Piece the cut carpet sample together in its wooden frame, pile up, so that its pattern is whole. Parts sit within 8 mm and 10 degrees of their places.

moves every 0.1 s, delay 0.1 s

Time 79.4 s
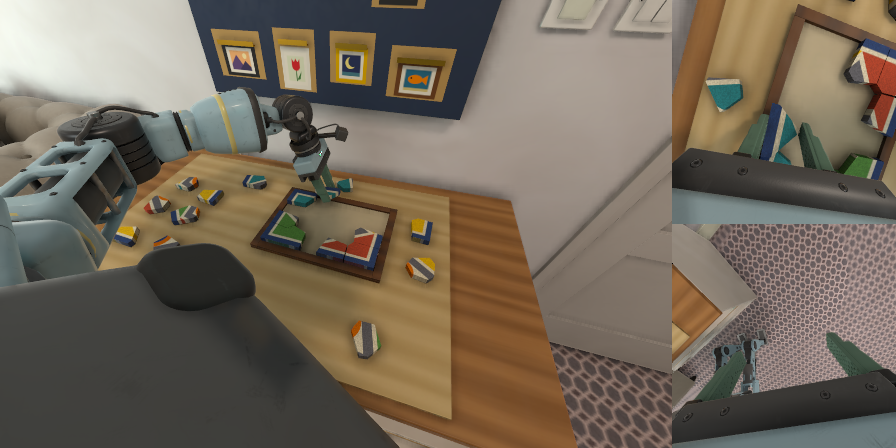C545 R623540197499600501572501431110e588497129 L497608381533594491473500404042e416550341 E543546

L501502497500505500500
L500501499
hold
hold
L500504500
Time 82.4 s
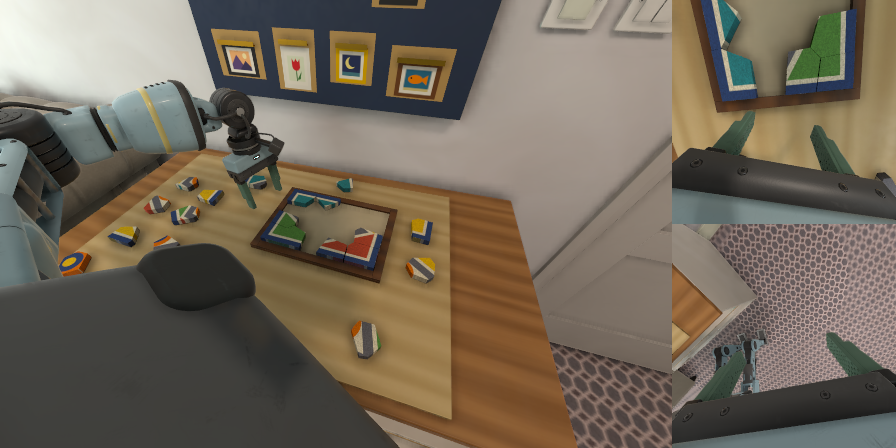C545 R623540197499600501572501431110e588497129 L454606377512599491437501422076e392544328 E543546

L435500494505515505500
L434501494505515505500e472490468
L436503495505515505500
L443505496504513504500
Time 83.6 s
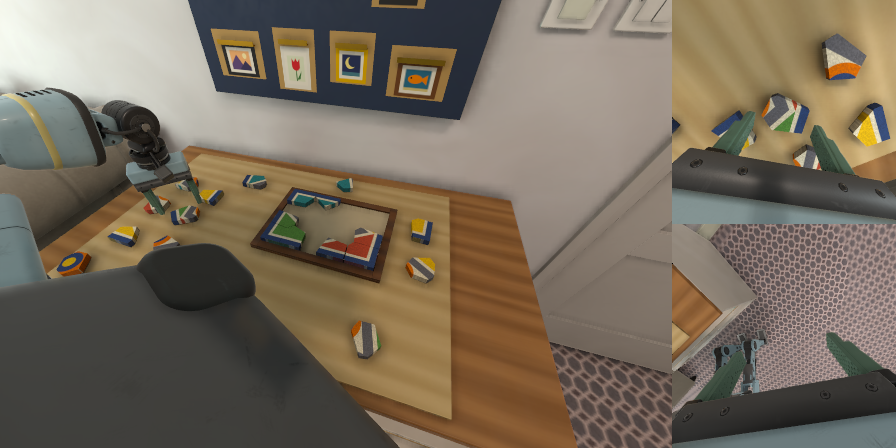C545 R623540197499600501572501431110e588497129 L403609373500600500412500453076e372535305 E543546

L500508501
L500516501500500500497
L500517500
L501514500
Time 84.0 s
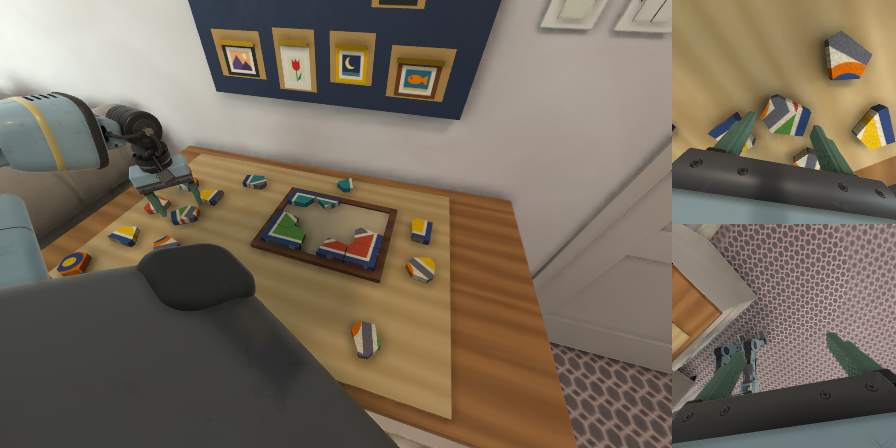C545 R623540197499600501572501431110e588497129 L403613373499600500412500453073e373536306 E543546

L501509500
L500504500500500500497
hold
L500499500500500500497
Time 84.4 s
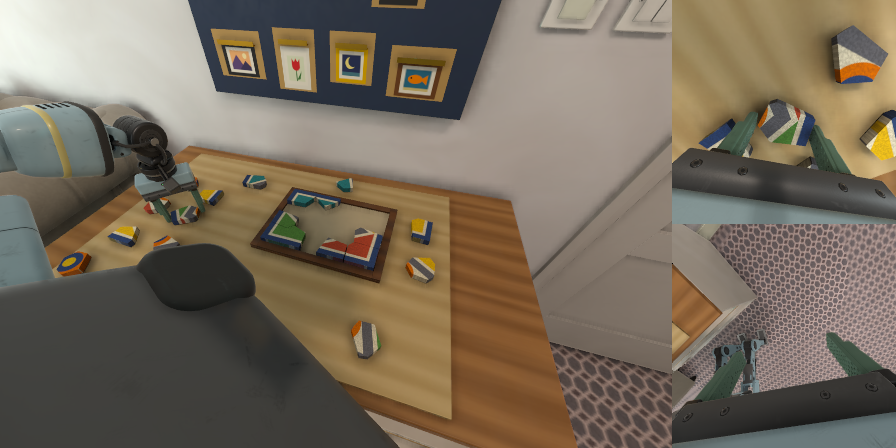C545 R623540197499600501572501431110e588497129 L403616373500600500412500453070e373536307 E543546

hold
L500500500500500500497
hold
L500499500
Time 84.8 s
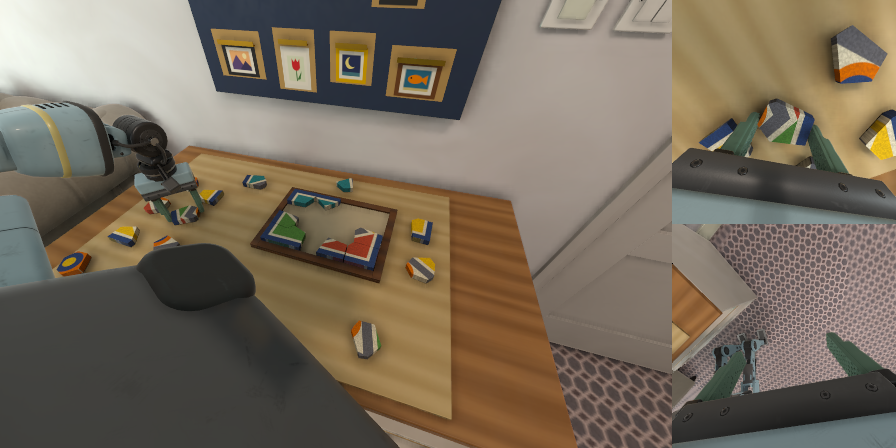C545 R623540197499600501572501431110e588497129 L403616373500600500412500453066e373536307 E543546

L500493500e498503497
L501485500
L507480498500498499500
L516480495500496499500
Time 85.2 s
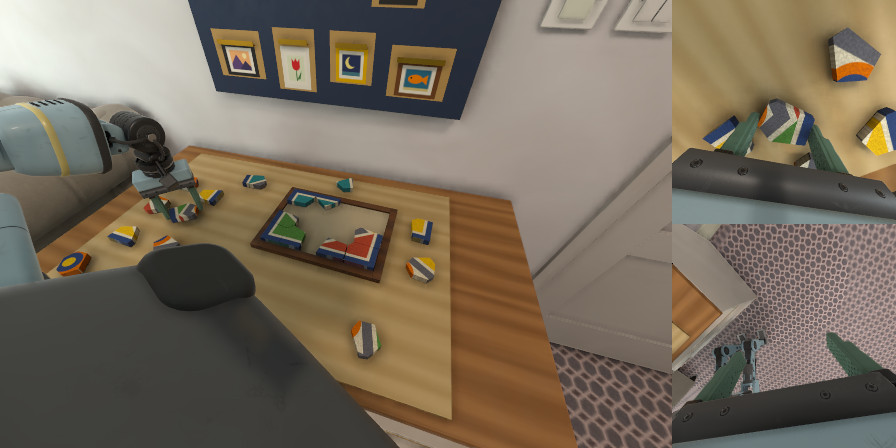C545 R623540197499600501572501431110e588497129 L403613373500600500412500453066e373536306 E543546

L529486492500493500500
L540492489500490500500
L550497487500487500500
L557499485499486500500
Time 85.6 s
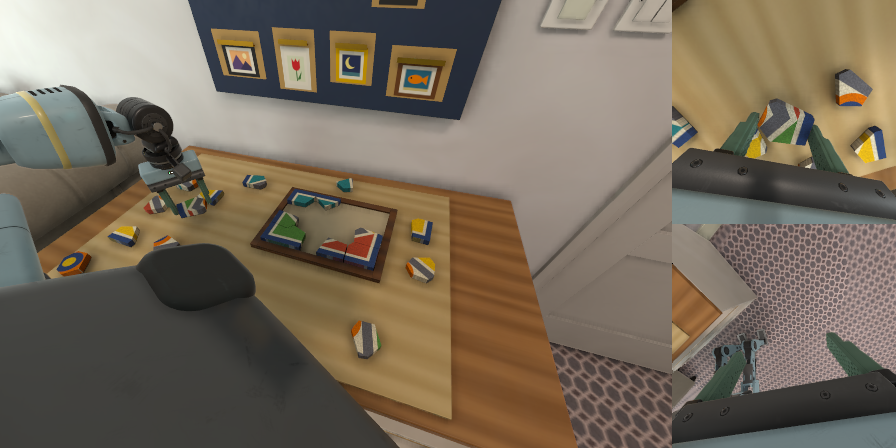C545 R623539197499600501572501431110e588497129 L415607370500600500417500445066e373536307 E543546

L560500484499485500500
L559500485500485500500
L559500484500485499500
L559500484500485499500
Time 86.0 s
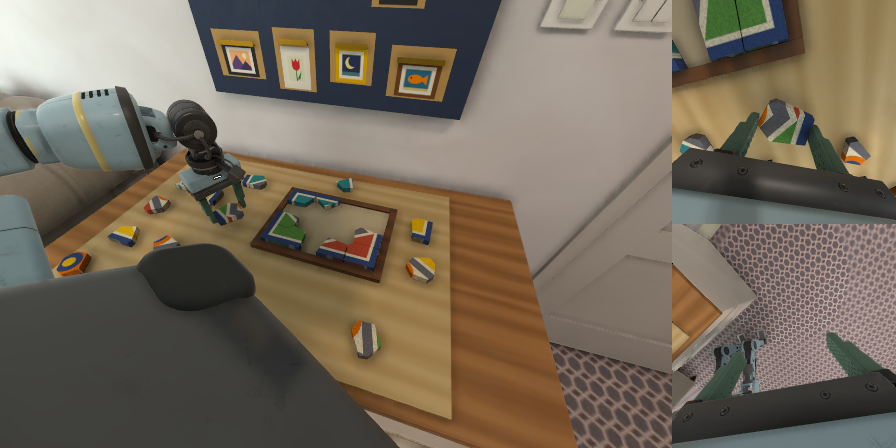C545 R623539197499600501572501431110e588497129 L440607363499600500431500428066e380539316 E543546

L558500484500484499500
L558500485500485500500
L559501484499485499500e541513531
L556502485499486499500e541510527
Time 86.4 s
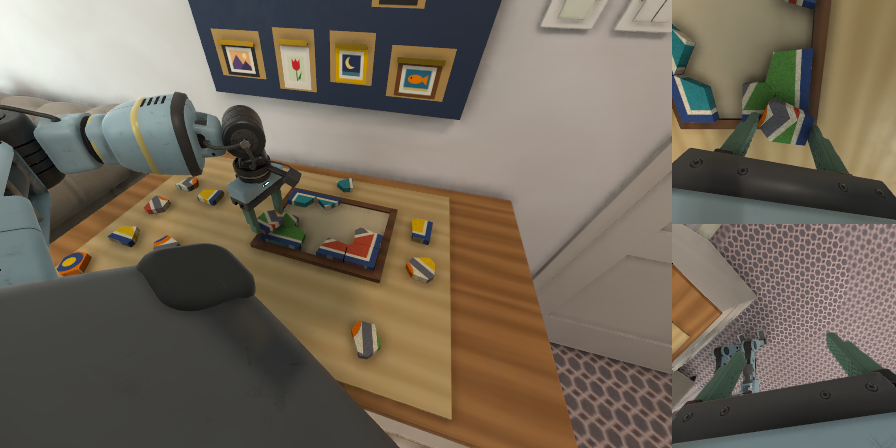C545 R623539197499600501572501431110e588497129 L465607356500600500448500414066e393545329 E543546

L547503488500488500500e538508522
L536505490500490500500
L522504494500494499500
L511503497500497499500
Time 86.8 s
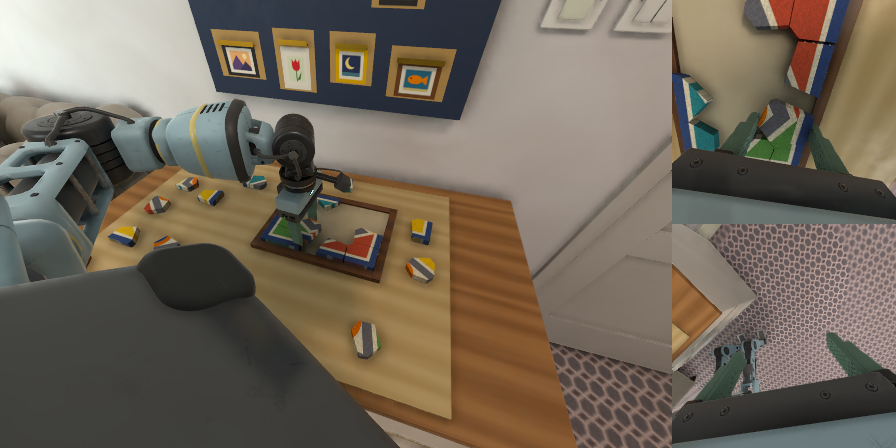C545 R623540197499600500572501431110e588497129 L485608350500600500465500406066e409549339 E543546

L504502499
hold
L500500500
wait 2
L500503500
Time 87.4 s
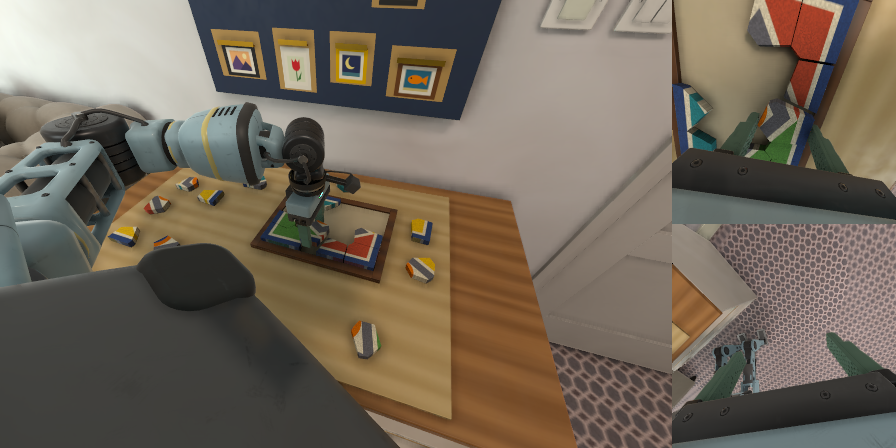C545 R623540197499600501572501431110e588497129 L488609349500600500467500406066e412550339 E543546

L500507500
L500510500
L500510499
L499508496
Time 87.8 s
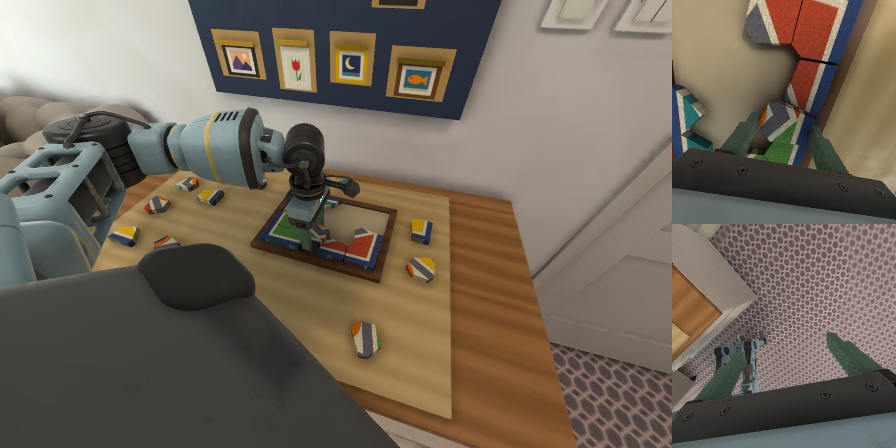C545 R623540197499600501572501431110e588497129 L488612349500600500467500406066e412551339 E543546

L498505493
L498502494
hold
hold
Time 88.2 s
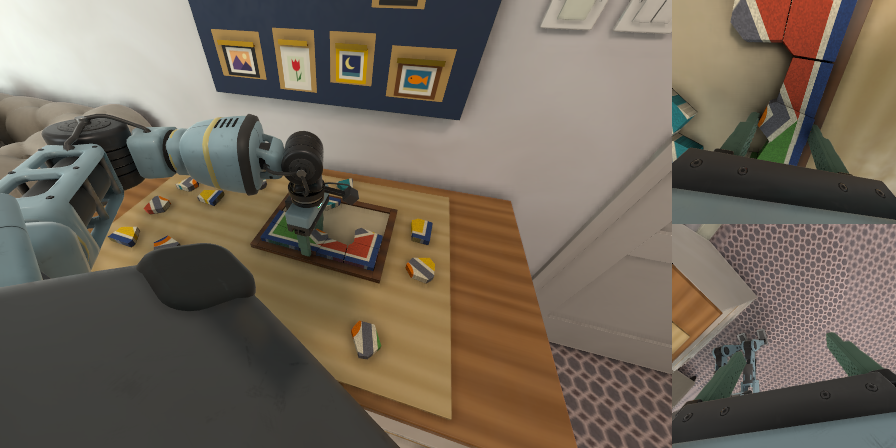C545 R623540197499600501572501431110e588497129 L488614347500600500467500406066e411551339 E543546

L500500500500499500505
hold
hold
hold
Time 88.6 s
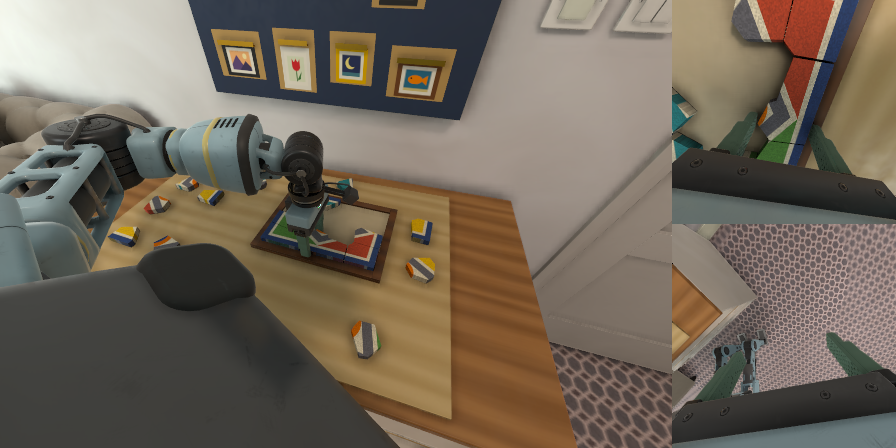C545 R623540197499600501572501431110e588497129 L488614347500600500468500405071e411551339 E543546

L500498500
L500491500
L499484501500500500497
L493481504500496500500
L485484508500491501500
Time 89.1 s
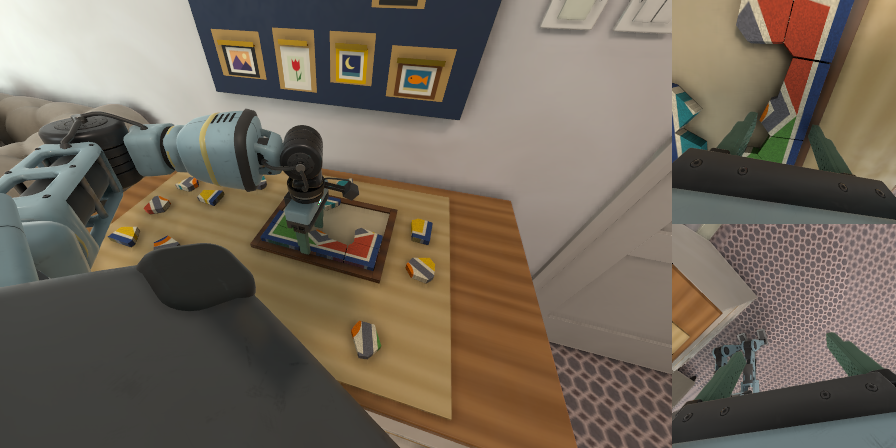C545 R623540197499600501572501431110e588497129 L488610347501600500468500405070e411550339 E543546

L475490514500485500500
L465497520500478500500
L455500525500472500500
L450500528500469500500
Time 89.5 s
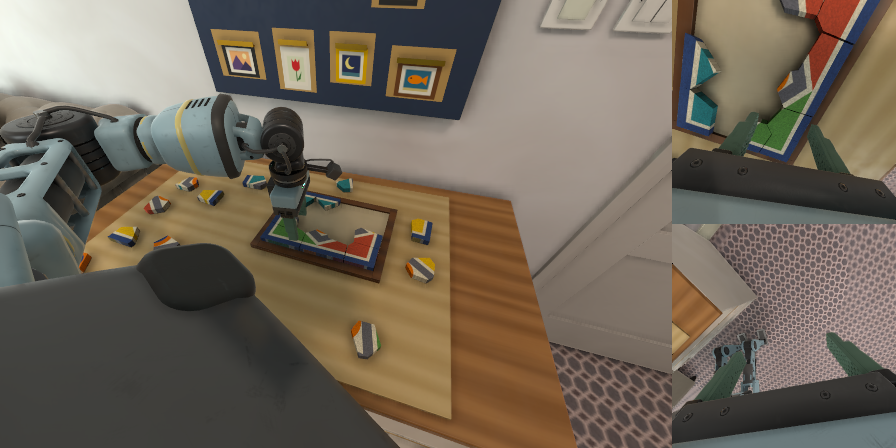C545 R623540197499600501572501431110e588497129 L478606353500600500489500401068e402547335 E543546

L448500530500468500497
L449500530500468500500
L448500530500467500500
L448500530500467500500
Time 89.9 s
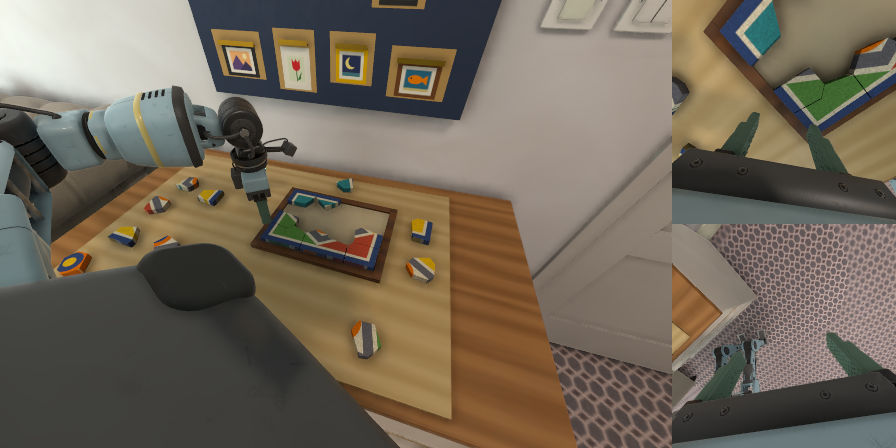C545 R623540197499600501572501431110e588497129 L456606366500600500536500407065e390543326 E543546

L448500529500467500500
L448501529500468500500
L449502529500468500500
L451503528500469500500e496502497
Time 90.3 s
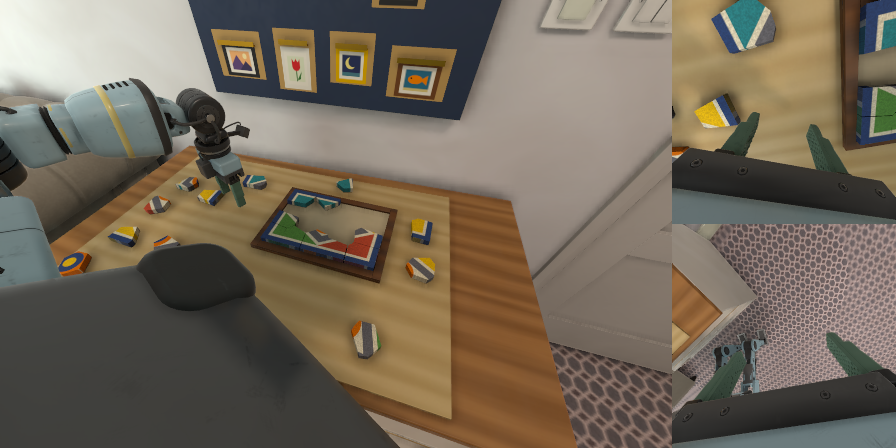C545 R623540197499600501572501431110e588497129 L431606380500600500580500439065e383540320 E543546

L459505524500475500500
L468507518500481500500
L481507511501487501500
L490505506501493501500
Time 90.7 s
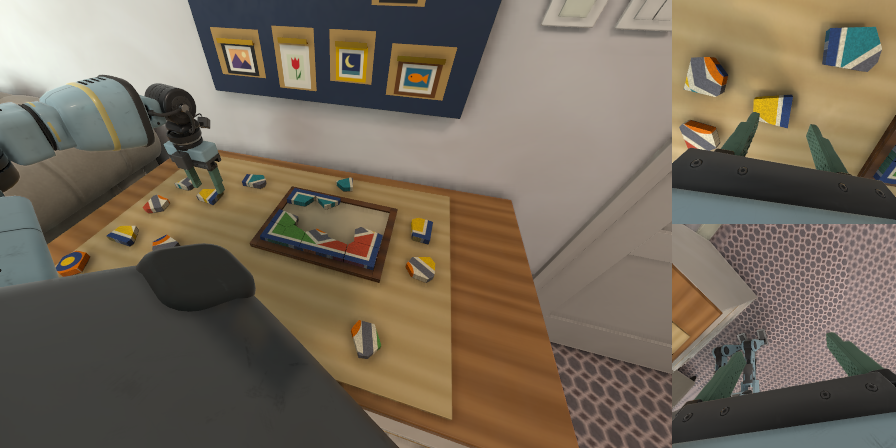C545 R622539197499600501572501431110e588497129 L416607389501600499595499468065e383540320 E543546

hold
L499501501500500500500
hold
hold
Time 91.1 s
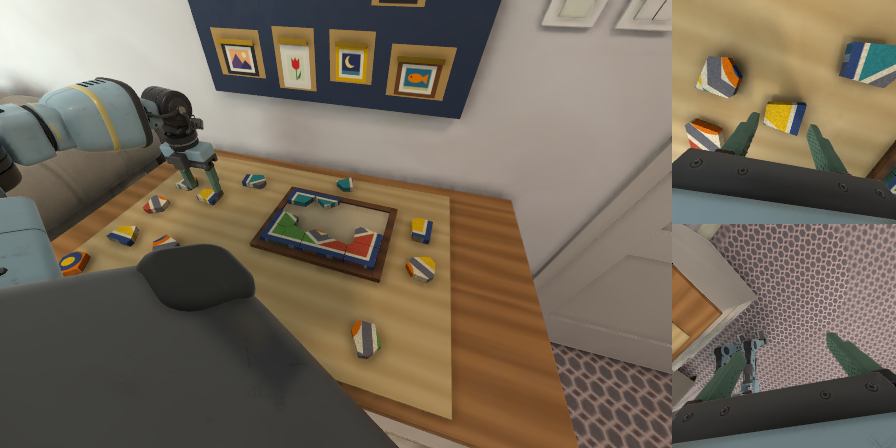C545 R622539197499600501572501431110e588497129 L413609391500600500597500474065e384540320 E543546

L500508500500500500500
L500515500500500500497
L500518500
L500515501
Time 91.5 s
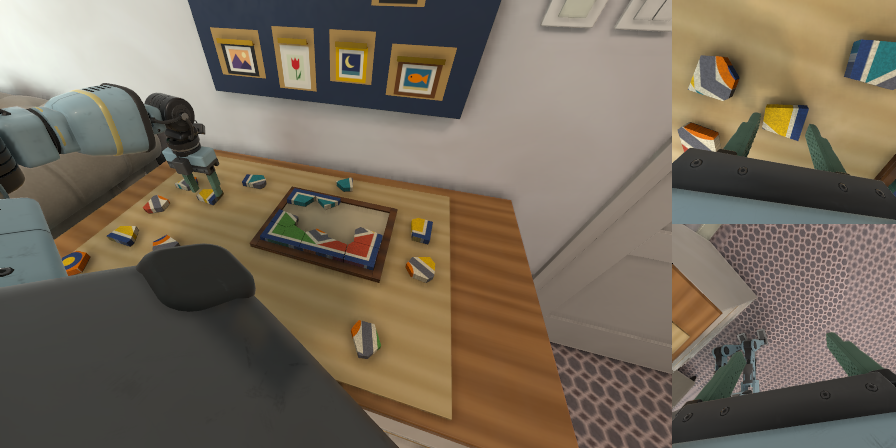C545 R622539197499600501572501431110e588497129 L413613391500600500597500474062e384541321 E543546

L500509500
L500503500500500500497
L500500500500500500496
L500500500500500500497
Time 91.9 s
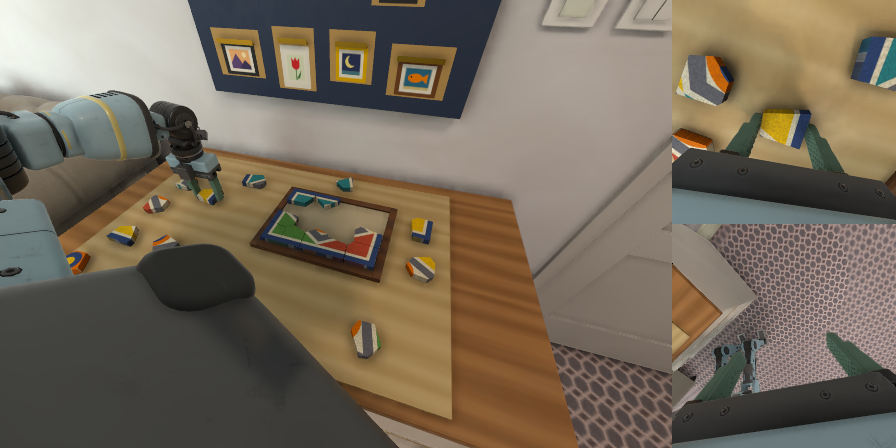C545 R622539197499600501572501431110e588497129 L413616391500600500597500474058e385542322 E543546

hold
L500498500500500500497
L500492500
L501485500
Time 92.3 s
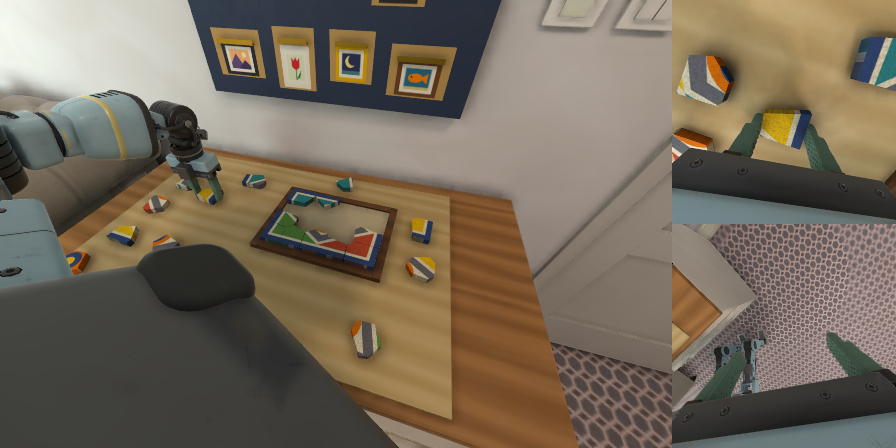C545 R622539197499600501572501431110e588497129 L413615391500600500597500474055e385542321 E543546

L507480498
L516480495
L529485492
L540491489500501500500
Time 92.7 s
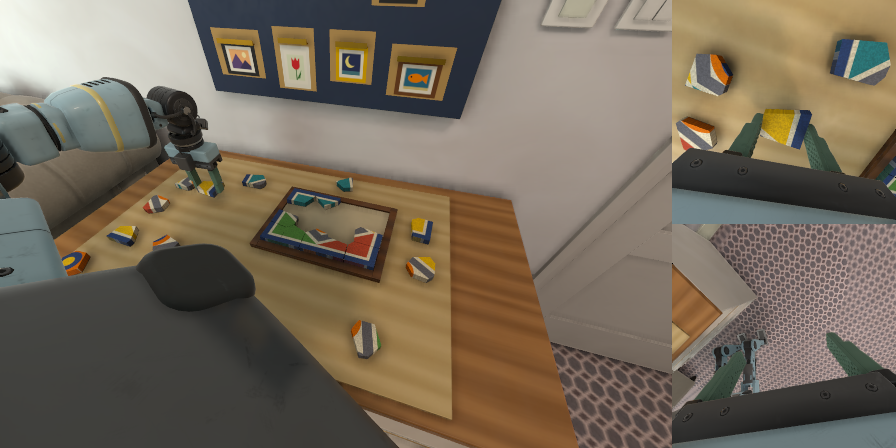C545 R622539197499600501572501431110e588497129 L418607389500600500597500474055e384540321 E543546

L551496486
L556499484500501500500
L560500483
L560500483499501500500e521507519
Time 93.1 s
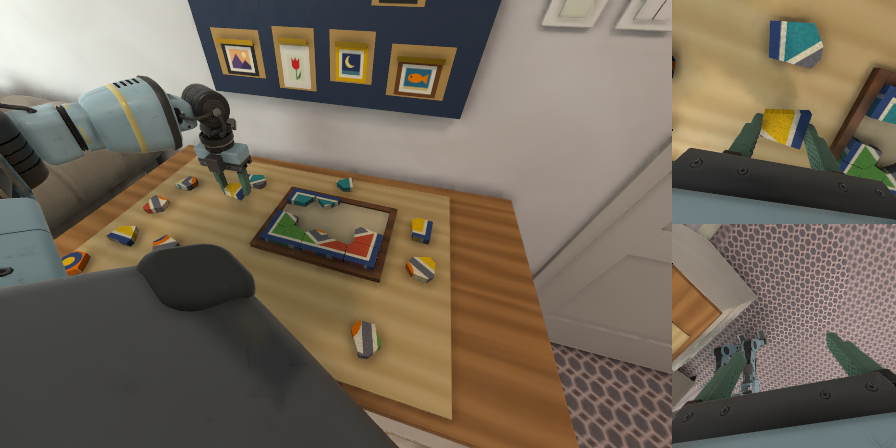C545 R622539197499600501572501431110e588497129 L440606383500600500596500473055e388542324 E543546

L560500483e526505521
L560500484500501499500
L559501484500502499500
L560500483
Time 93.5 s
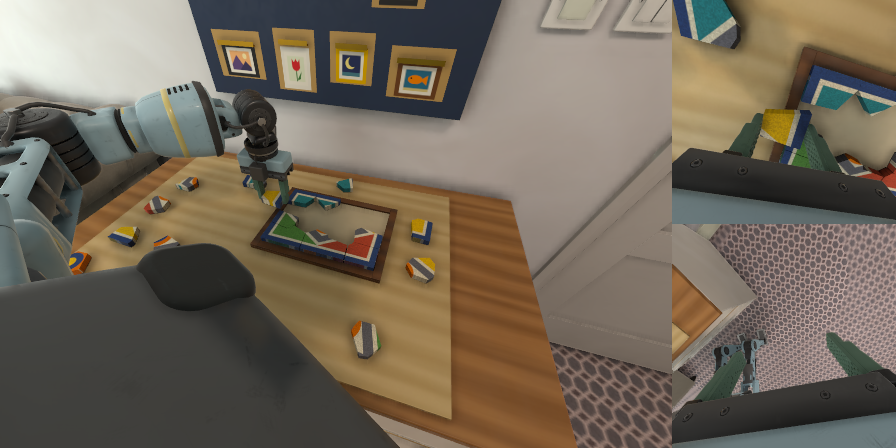C545 R623540197499600500572501431110e588497129 L465607376500600500596500471055e399546333 E543546

L560500483500501500500
L560500483500501500500
L559500484e546505516
L559500484500502500500
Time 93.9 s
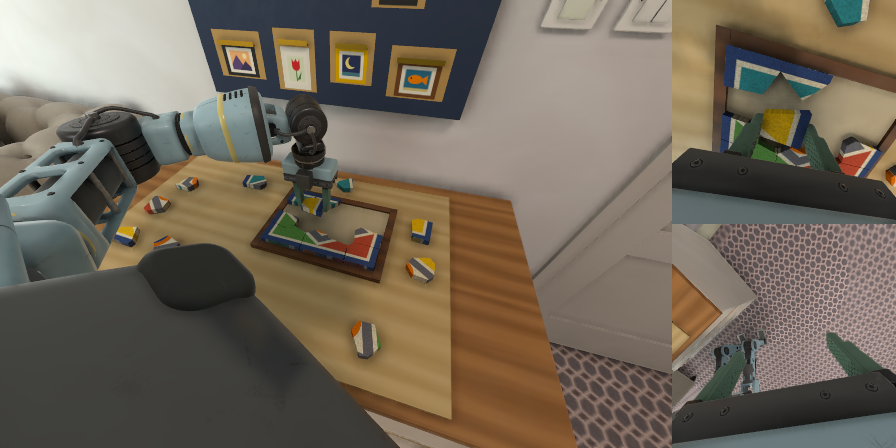C545 R623540197499600501572501431110e588497129 L491607368500600500595500470055e416550341 E543546

L557500484
L557502484500501499500
L548503487500501499500
L536504490
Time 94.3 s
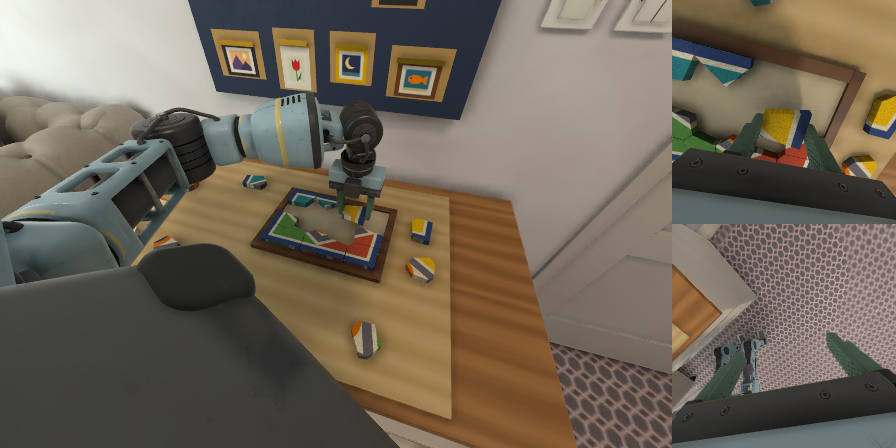C545 R623540197499600501572501431110e588497129 L515607361500600500595500468055e437553345 E543546

L522504494
L512503496
L504502498
hold
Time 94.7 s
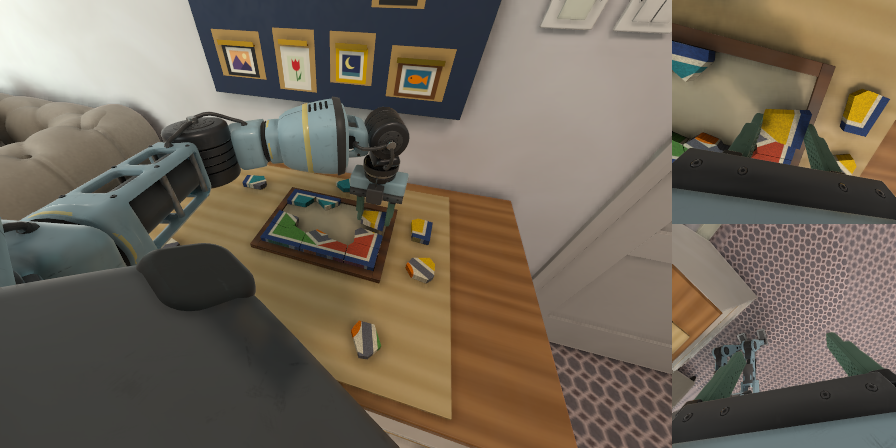C545 R623540197499600501572501431110e588497129 L524609359500600500595500467055e448554345 E543546

hold
L500500500
hold
L500503501
L500507501
L500511500
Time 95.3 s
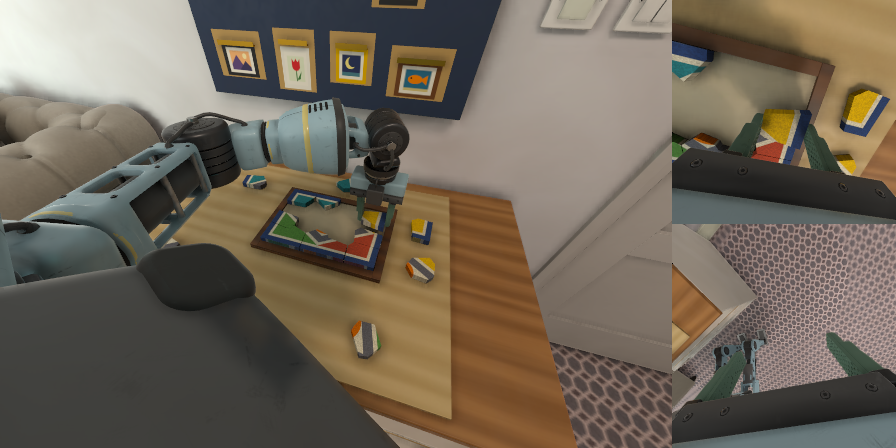C545 R623540197499600501572501431110e588497129 L524609359500600500595500467055e448555345 E543546

L501511500500501500500
L501509498
L501505497
hold
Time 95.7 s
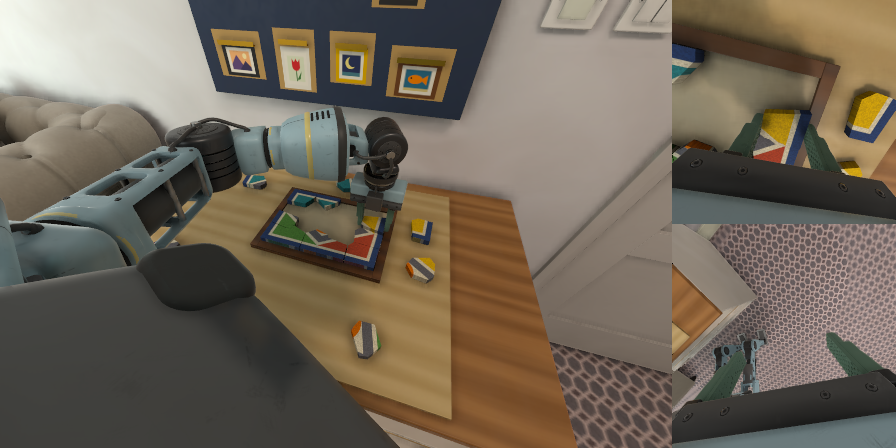C545 R623540197499600501572501431110e588497129 L524614358500600500594500467055e448556345 E543546

hold
hold
L500500500500500500505
hold
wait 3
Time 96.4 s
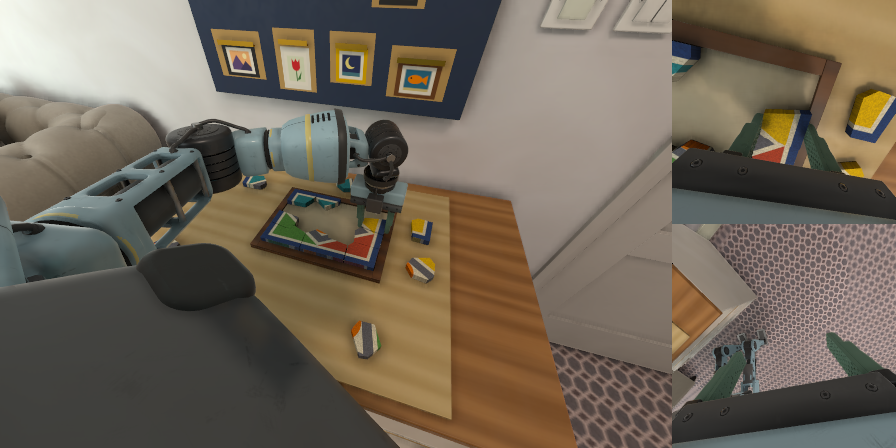C545 R623540197499600501572501431110e588497129 L524614358500600500594500467058e448557345 E543546

hold
L500495500
L500487500
L496481502500499500518
L489481506
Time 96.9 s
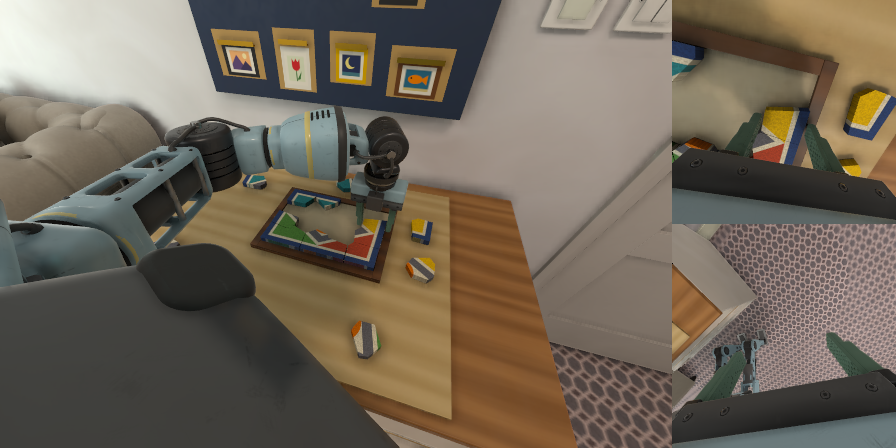C545 R623540197499600501572501431110e588497129 L524611358500600500594500467060e448556345 E543546

L478486513500498500500e482489502
L466493520500497500500
L455499526500497500500
L447500531500497500500
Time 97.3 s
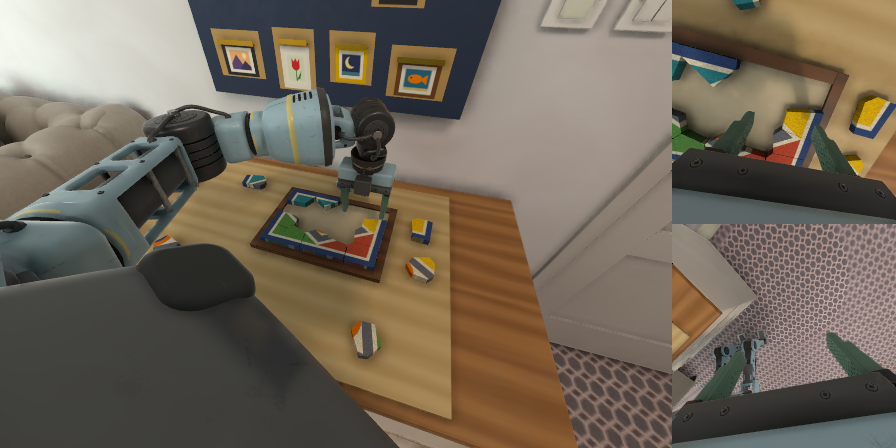C545 R623539197499600501572501431110e588497129 L515605363500600500595500469078e440552346 E543546

L443501534500496500500
L443500534500496500500
L442500534500496501500
L442500534500496501500
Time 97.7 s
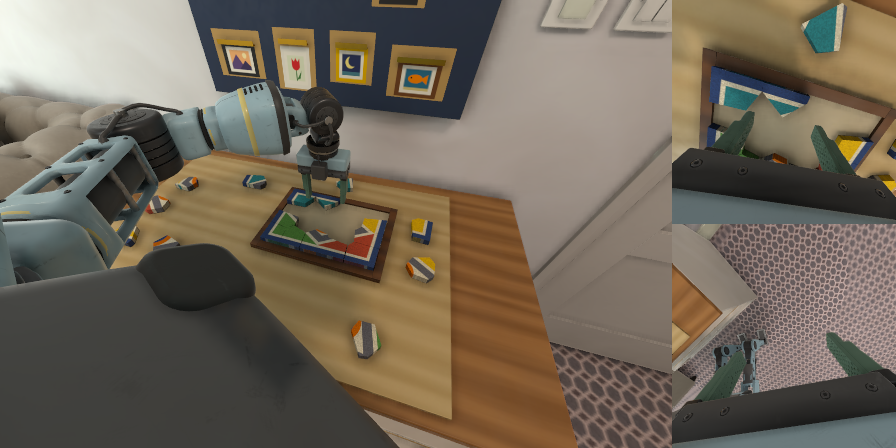C545 R623539197499600501572501431110e588497129 L492605377501600500597499474078e423550343 E543546

L442500534500495500500
L442500534500496500500e479493492
L442501534500496500500e483493493
L443503534501496500500
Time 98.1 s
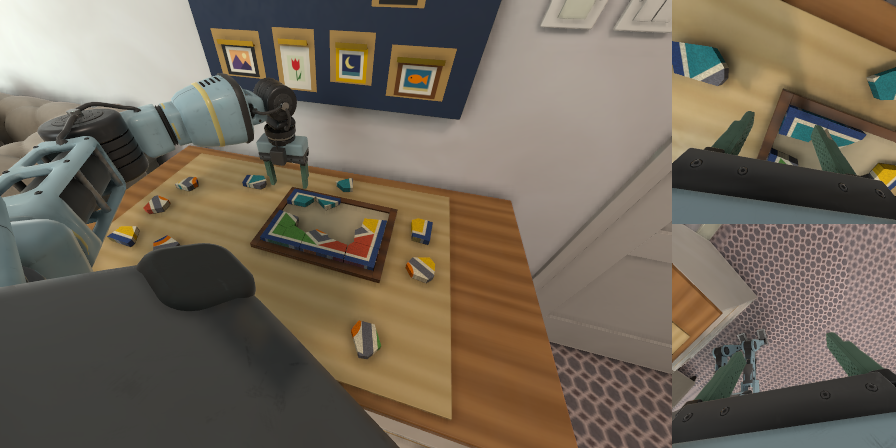C546 R623540197499600501572501431110e588497129 L467606392500600499598500481078e411549339 E543546

L449506529500496501500
L460507524500497501500
L472508517500498500500
L485506510501499500500
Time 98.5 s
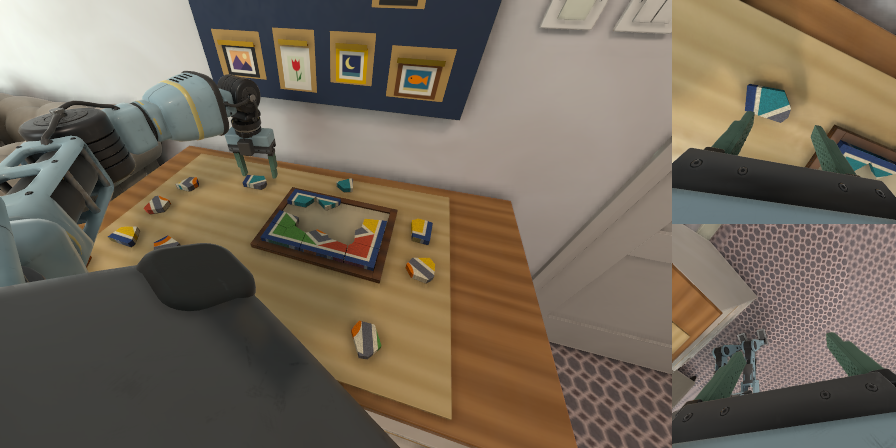C545 R623540197499600501572501431110e588497129 L446608405500600499599500486078e408548338 E543546

L493503505
hold
L500501500
hold
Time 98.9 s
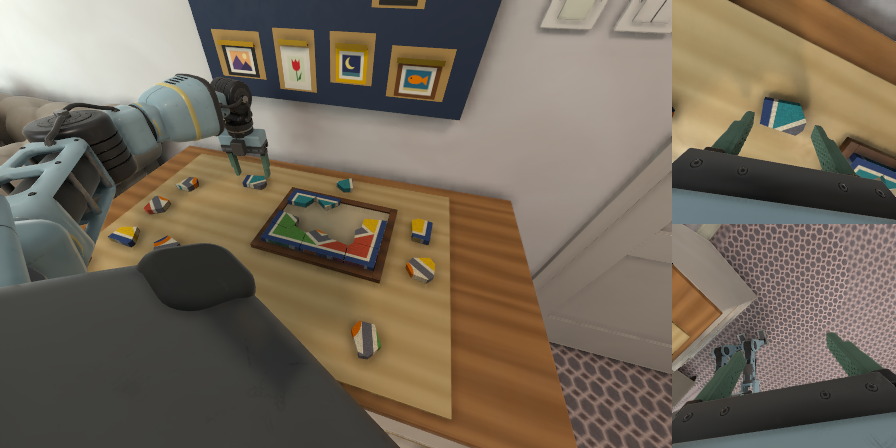C545 R623540197499600501572501431110e588497129 L442609408500600500599500487078e409549338 E543546

hold
L500507500
L500515500500500500497
L500518501
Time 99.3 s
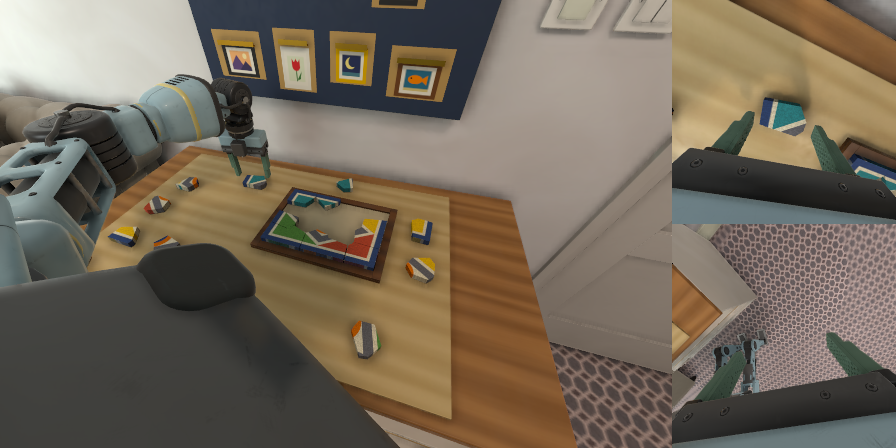C545 R623540197499600501572501431110e588497129 L442611408500600500599500487078e409549338 E543546

L500515501
L500509500
L501503500500500500497
L500500500
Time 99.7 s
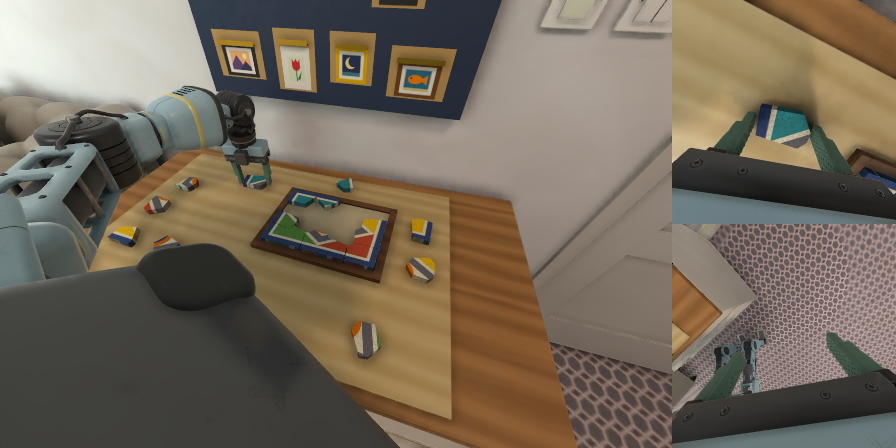C545 R623540197499600501572501431110e588497129 L442617408500600500599500487075e410551338 E543546

L500500500500500500497
hold
L500500500500500500497
hold
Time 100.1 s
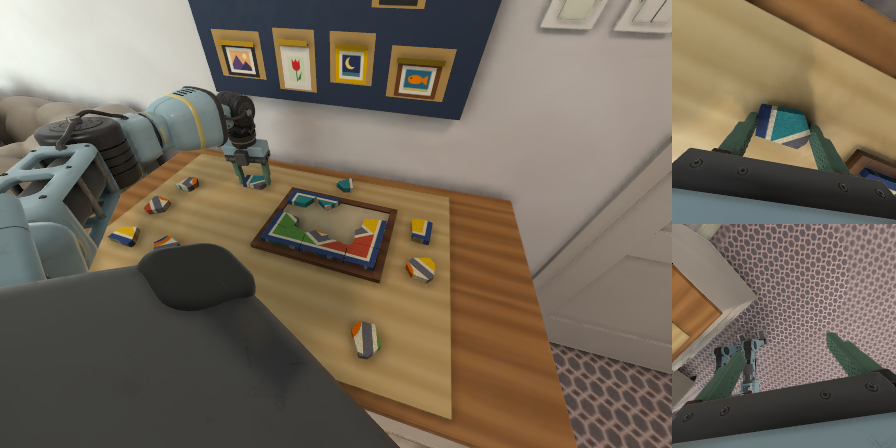C545 R623540197499600501572501431110e588497129 L442617408500600500599500487067e410551338 E543546

L500498500
L500492500
L501485499
L506481494500501500500
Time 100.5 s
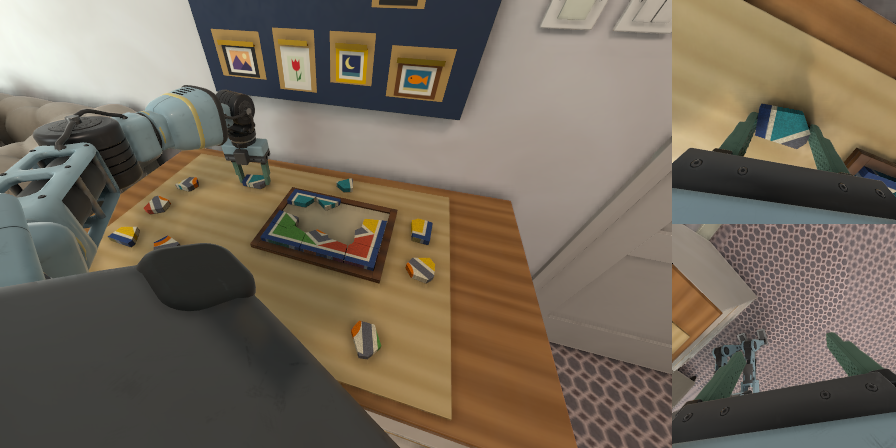C545 R623540197499600501572501431110e588497129 L442615408500600500599500487067e409551338 E543546

L512480488500502500500
L521484479500503500500
L530490471500505500500
L538496464499506500500
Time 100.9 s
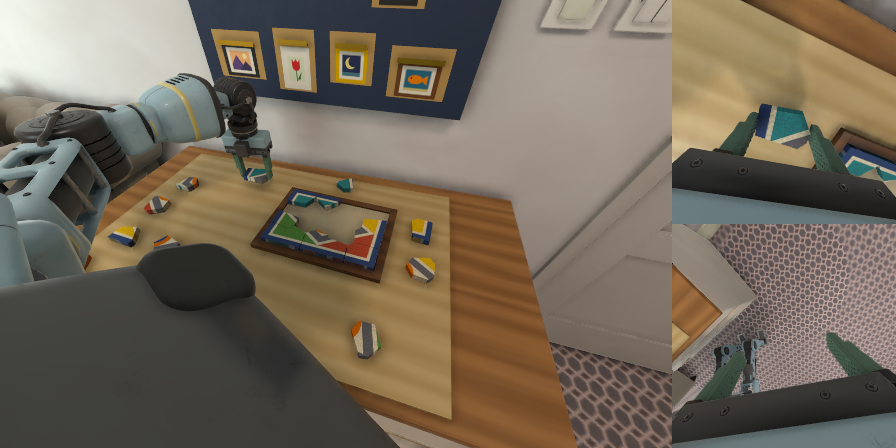C545 R623540197499600501572501431110e588497129 L447608403500600500599500484067e406548337 E543546

L542499459499507500500
L544501458500507500500e500498500
L542503459500507500500
L536504465499506500500
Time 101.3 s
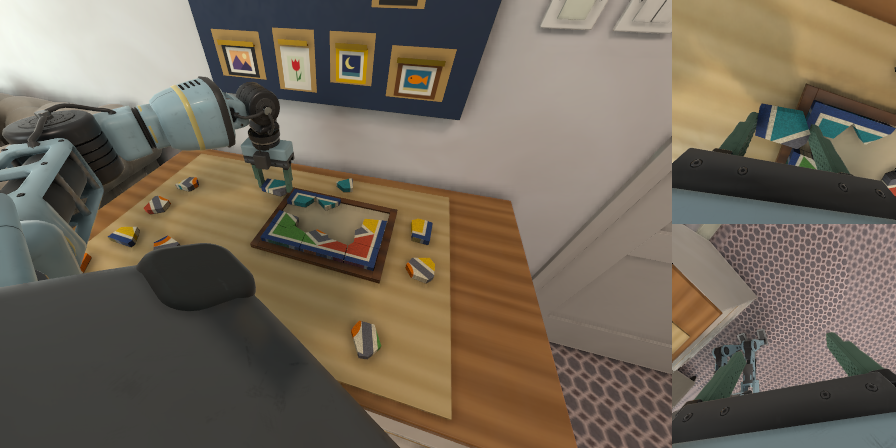C545 R623540197499600501572501431110e588497129 L464607386500600501597501475067e405548336 E543546

L528505473499505500500
L517504484
L509503492500502499500
L504502496
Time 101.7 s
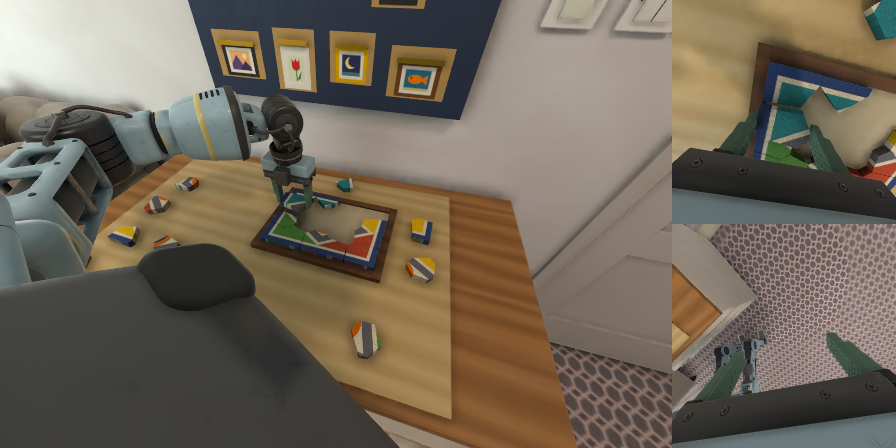C545 R623540197499600501572501431110e588497129 L476608374499600500595501468067e408549338 E543546

hold
hold
hold
L500503501
L500507501
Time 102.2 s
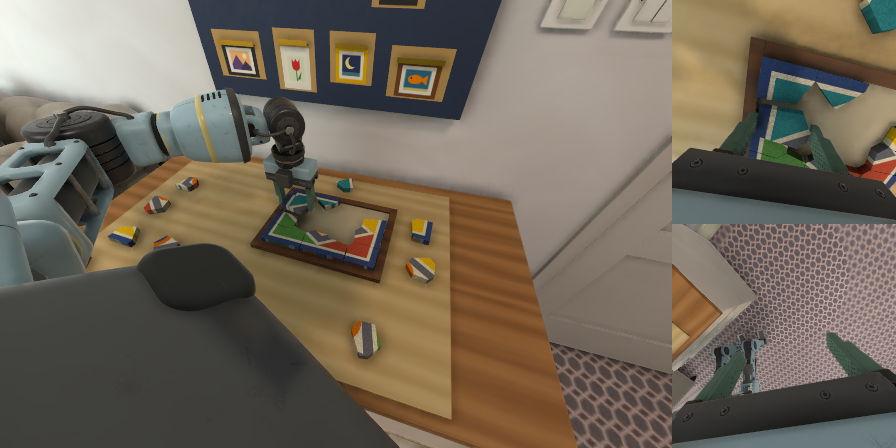C545 R623540197499600501572501431110e588497129 L477609373500600500594500467067e408549338 E543546

L500510501
L499511501
L496508502
L493504503
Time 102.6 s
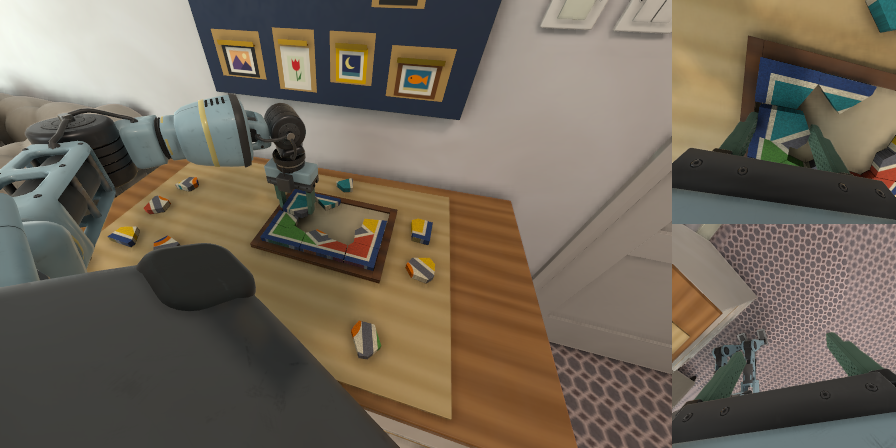C545 R623540197499600501572501431110e588497129 L477613374500600500594500467067e408550338 E543546

L494501503
hold
hold
L500500500500500500505
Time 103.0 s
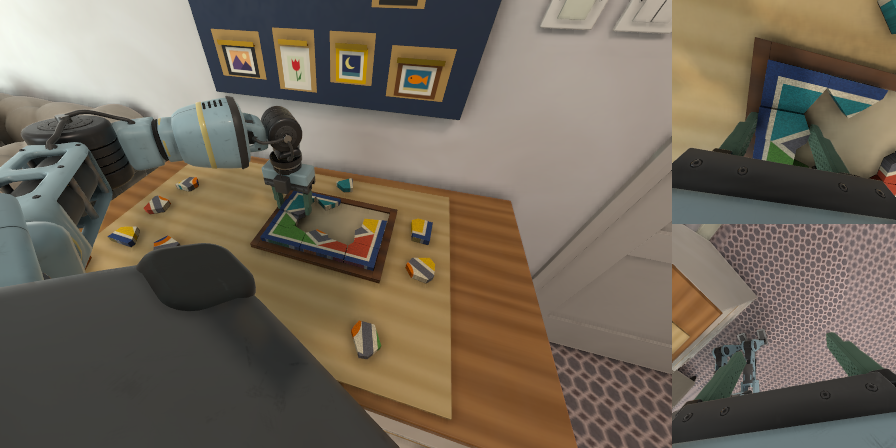C545 R623540197499600501572501431110e588497129 L475614374500600500594500467067e407550337 E543546

hold
hold
hold
L500499500
L500492500
